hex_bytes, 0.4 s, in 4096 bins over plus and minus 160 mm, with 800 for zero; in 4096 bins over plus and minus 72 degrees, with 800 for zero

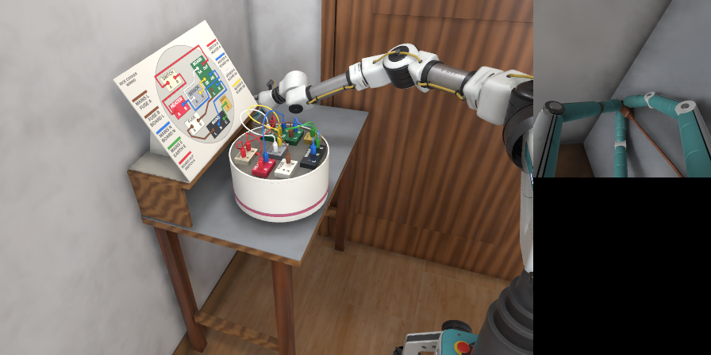R -162 801 1390, -76 59 29, 55 81 -21, 6, tips 0 -7 197, 10 3 198, -10 3 198. Base. Camera 1553, -4 61 79, 100 7 0

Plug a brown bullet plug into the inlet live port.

7F36AB6B1800800800FFF8007F3805800800800800800800800800800
